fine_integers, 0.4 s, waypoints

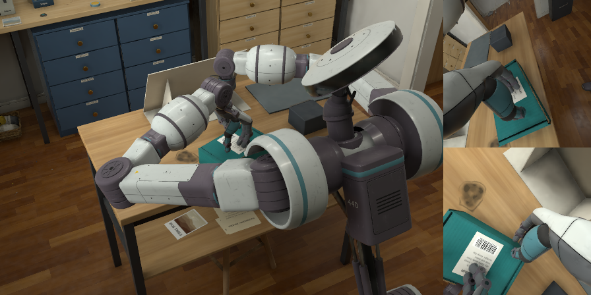R 724 -18 934, -64 -19 -74, 71 22 -67, 18, tips 21 38 154, 30 76 155, 6 76 155. L 586 47 959, -7 21 -97, -28 93 23, 53, tips 22 -21 153, 30 -95 155, 6 -94 155. Base. Camera -710 718 2101, 71 -34 -62, -45 -89 -2
72389,-1765,93380,-15394,-20783,7998,1755,2059,3824,15379,2989,7610,15479,592,7628,15459,58627,4732,95927,4557,-30465,-3469,5287,2168,-2125,15326,3014,-9479,15499,600,-9423,15489,0,0,0

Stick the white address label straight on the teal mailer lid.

73355,-3005,96924,-15444,-20799,7944,2406,2460,3760,15147,2990,8586,15478,591,8609,15458,58183,6237,100256,4460,-30376,-3639,5472,2165,-2140,15325,3003,-9512,15494,603,-9726,15487,0,3,2
